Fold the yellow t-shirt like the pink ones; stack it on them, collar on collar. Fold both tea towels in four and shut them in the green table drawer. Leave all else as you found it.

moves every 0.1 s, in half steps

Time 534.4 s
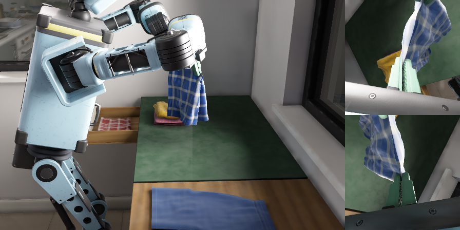C522 R526604614523588542559453566002e504559514 L507605631539588528441547434004e466553691

hold
R501500499
hold
hold
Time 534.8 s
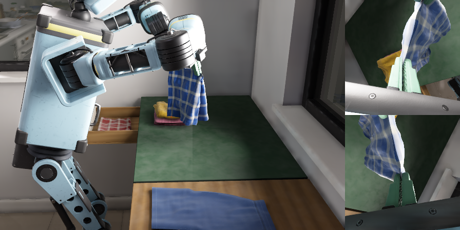C522 R527604614523588542559453566002e504559514 L508605631539588528441547434004e467553691

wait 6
B500501506
B499502516
B498503529
B498505540
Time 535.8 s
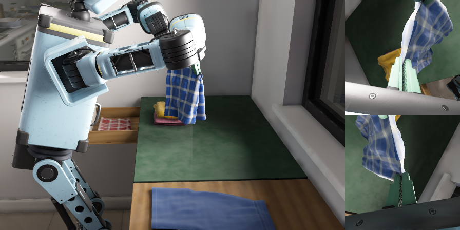C522 R525605620521588543556453568002e507559519 L506605636538588530444547432004e462553694

B498506550
B497507558
B496507566
B496508572
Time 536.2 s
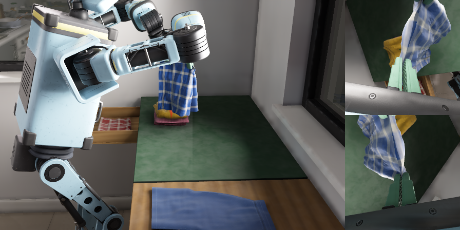C522 R518605643514588546544453577002e517559541 L496605656532588535456547423004e443553705

B496509576
B496509577
B495509578
B495509577
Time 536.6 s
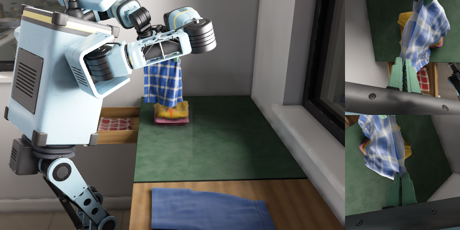C522 R502605672503588548525453585002e525559572 L478605679523588542475547415004e415553715

B496509573
B497508568
B497507561
B497506553
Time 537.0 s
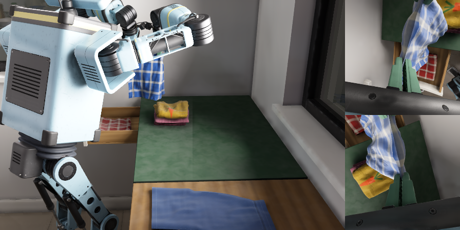C522 R482605694493588547507453588002e525559601 L457605696514588546493547412004e388553718

B497505544
B498504533
B499502521
B500501510
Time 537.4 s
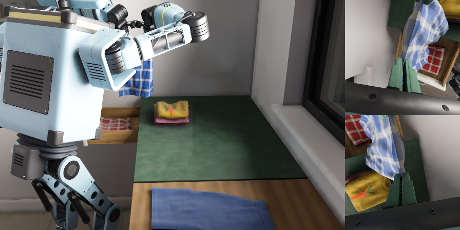C522 R470604703488588546497453588002e523559615 L445605703509588547503547412004e374553717

hold
hold
hold
hold
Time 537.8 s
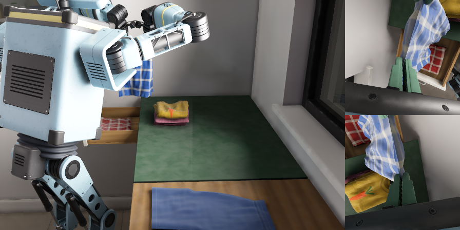C522 R470604704488588546497453588002e523559616 L445605703509588547503547412004e374553717

hold
hold
hold
hold
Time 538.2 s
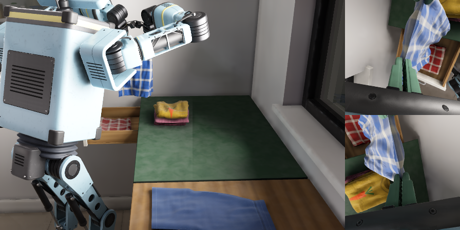C522 R470604704488588546497453588002e523559616 L445605703509588547503547412004e374553717

hold
R476502513 L475502512
R452504523 L452504523500498500500
R440506531500498500500 L440506531
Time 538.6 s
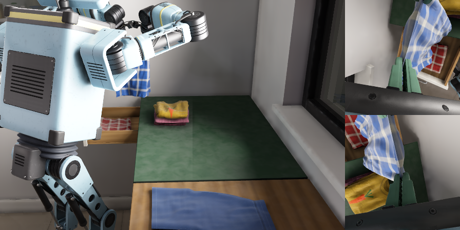C522 R466605706488588546497453588002e521559620 L440606705509588547503547412004e369553720

R441508532 L441510532
R448512533500498500500e467492549 L447514529500498500500
R450514535 L450516532
R452518537 L451518536
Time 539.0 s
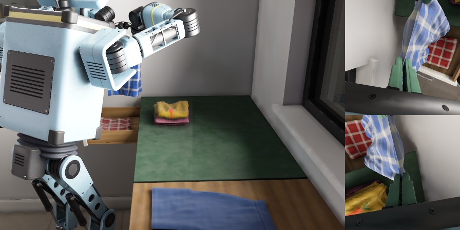C522 R454607713487588546496453588002e514558631 L428608712509588547504547412004e356556724

R454524539500498500500 L452522537499498501500
R458528540 L458528537
R462532539 L461534537500498500500e453516508
R467538537 L465538536
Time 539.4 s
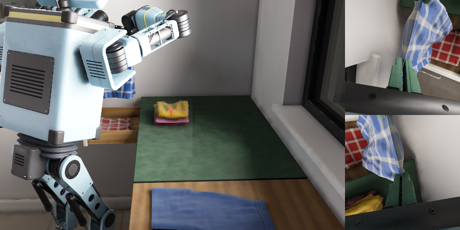C522 R444613722487588546495453588002e506561641 L419614720508588547505547412004e345560727

R469540537501498499500 L468538536500498500500
R474544536e468520533 L474544536
R478548534e471522530 L476548536500498500500
R482550533e474528527 L481550534
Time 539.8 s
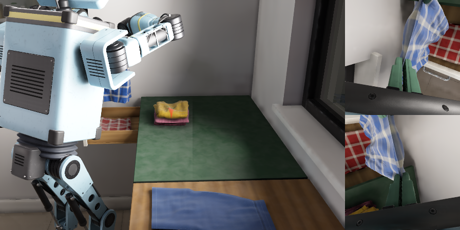C522 R438623730487588546494453588002e499566649 L413624728507588547506547412004e337566729

R486554531e475534526 L486554531500498500500
R491554530500500500500e476532522 L491554530
R493560527497498500500e476534519 L493558527
R496560524 L496558524499500499500
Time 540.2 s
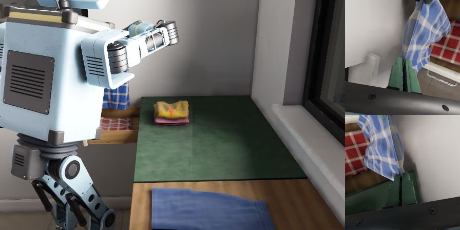C522 R436635736486588545493454589002e494573654 L411636734507588547506547412004e334572729

R497554520 L496554521
R499536510 L497536511
R500510503
L499500499
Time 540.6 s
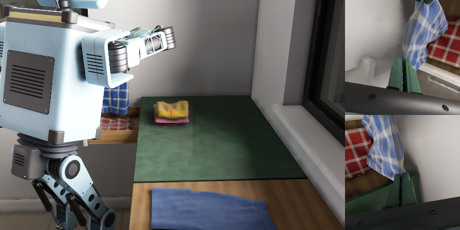C522 R435643739486588545493454589002e491578656 L410643737507588546506546411004e333576730

L499500499
hold
hold
hold
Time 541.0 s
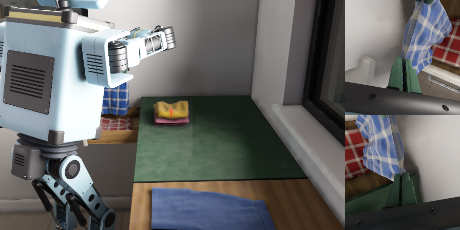C522 R435643739486588545493454589002e491578656 L410644737507588546506546411004e333577730

R500500500
hold
hold
hold
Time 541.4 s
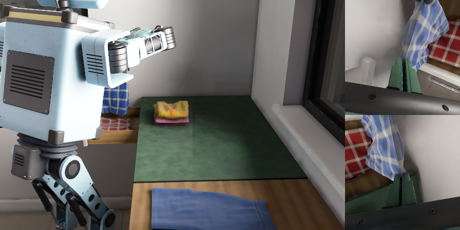C522 R435643739486588545493454589002e491578656 L410643737507588546506546411004e333576730

hold
hold
hold
hold
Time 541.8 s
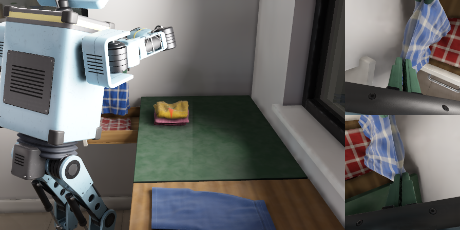C522 R435643739486588545493454589002e491578656 L410643737507588546506546411004e333576730

hold
hold
hold
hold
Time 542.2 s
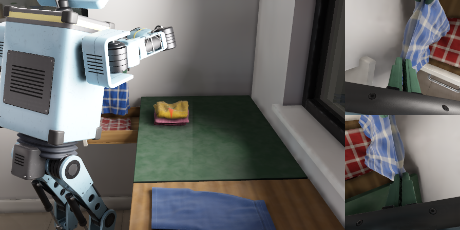C522 R435643739486588545493454589002e491578656 L410643737507588546506546411004e333576730

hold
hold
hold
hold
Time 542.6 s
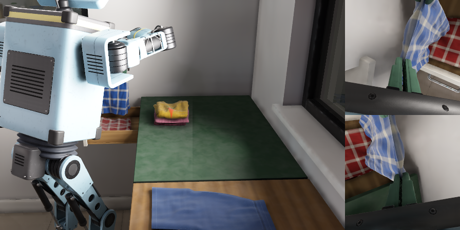C522 R435643739486588545493454589002e491578656 L410643737507588546506546411004e333576730

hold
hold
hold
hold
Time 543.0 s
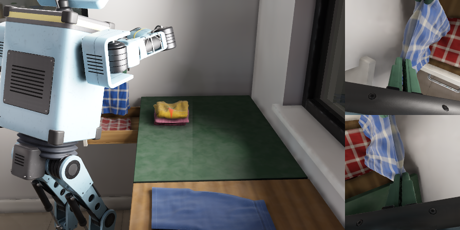C522 R435643739486588545493454589002e491578656 L410643737507588546506546411004e333576730

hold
R504518499497500500500 L504518499497500500500
R507536496 L507536496
R507542487497500500500 L507542487497500500500
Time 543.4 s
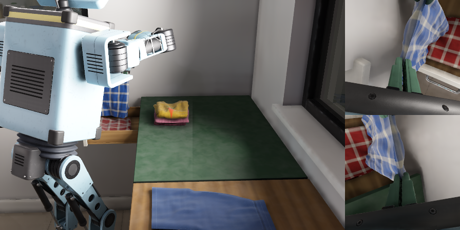C522 R436648738486589543493456589002e491581656 L411648736507589545506545411004e334579730

R505534480497500500500 L504534479497500500500
R502526469497500500500 L502528469497500500500
R504520462 L502522463e516508501
R504520459496500499500e520496488 L502520460497500500500e516506501
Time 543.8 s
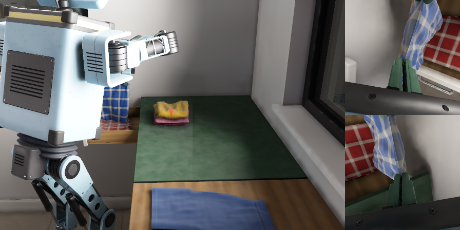C522 R437653731486590542493457590002e495583654 L411654729507590543506543410004e337582730

R502520460e515496490 L504518462496500499500
R502520460496500499500 L502522460
R502520460 L502520460497500500500
R502522460497500500500 L502522460496498501500
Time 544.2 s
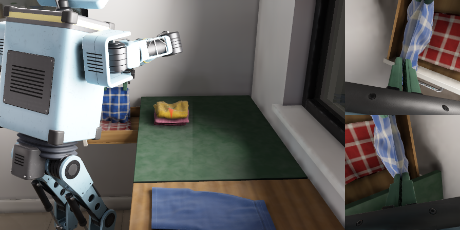C522 R437658723487591540493459591002e498583651 L412659721507591541506541409004e340585730

R504522462497500500500 L504522462
R504524465494500500500 L504524465497500500500
R501526465 L501526465496500499500
R501528465497500500500 L502528466
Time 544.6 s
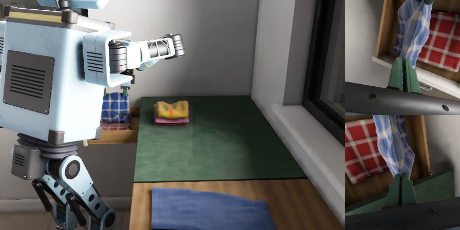C522 R438663715487592537493462592002e501585649 L413664713508592539507538408004e344589730

R502528466 L502528466497500500500
R502528466497500500500 L502528466
R502530466 L502530469497500500500
R502532469497500500500e506510494 L502532469e520520494
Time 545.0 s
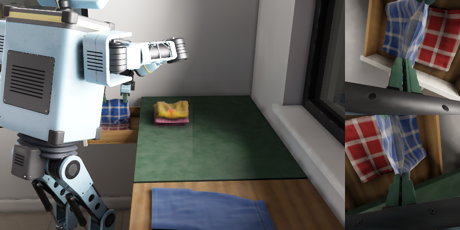C522 R438669707487592536494463593002e504589646 L413670706507593537506537407004e348595729

R502530472 L502530472497500500500
R503518483499500499500 L501518484
hold
L500500500
hold
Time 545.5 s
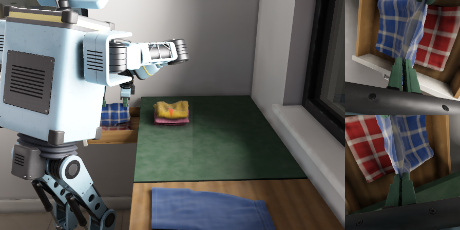C522 R439673704487593535493464593002e505590645 L413674703508593536506536407004e351597728

hold
hold
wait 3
R501512487 L501512487
R502524475 L502524475
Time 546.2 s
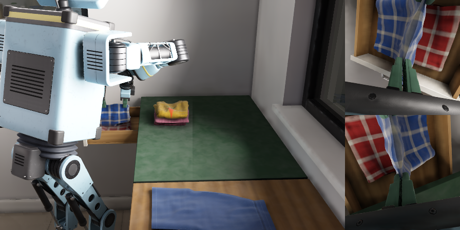C522 R439675703487593535493464593002e505591645 L413675701507593536506536407004e352598727

R504530467497500500500 L504532470
R504528470 L504530470499500499500
R502532472 L502532472
R502534475 L501534473497500500500
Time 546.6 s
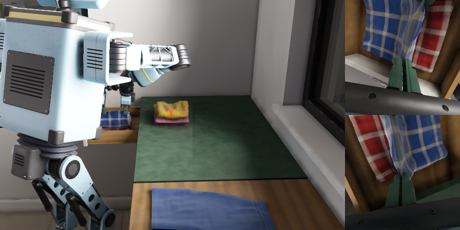C522 R439681697487593534493465593002e507595642 L414682695508593536506535407004e355604725

R502534475 L502534475
R502534475499500499500 L504534476e518522490
R504534476 L504534476
R504536476 L501534479
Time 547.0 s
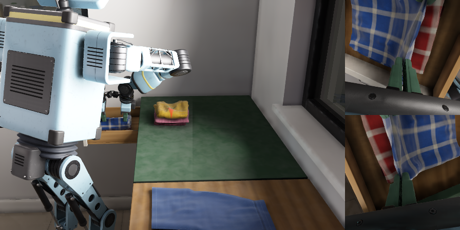C522 R440688691488593533493466594002e507601640 L415689689508593535506534406004e359610723

R503536477 L503536480
R503536480 L503538480
R503538483 L503538480
R503536483 L501534484
